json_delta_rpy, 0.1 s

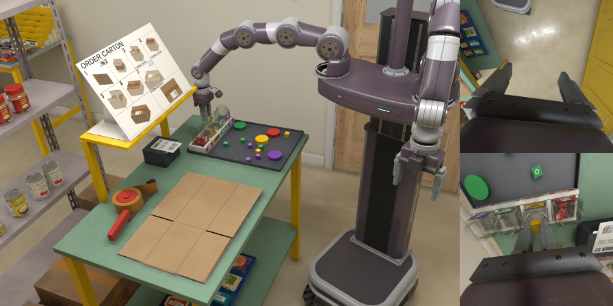R 268 -683 127, -1 1 -100, 95 32 -1, 20. L 400 302 304, 0 0 -100, 0 100 0, 94. Base. Camera 1380 639 1080, -57 -61 -56, -69 72 -8

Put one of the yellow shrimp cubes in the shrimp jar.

{"right": {"position": {"x": 0.3, "y": 0.4, "z": -0.8}, "grip": 0.00}}
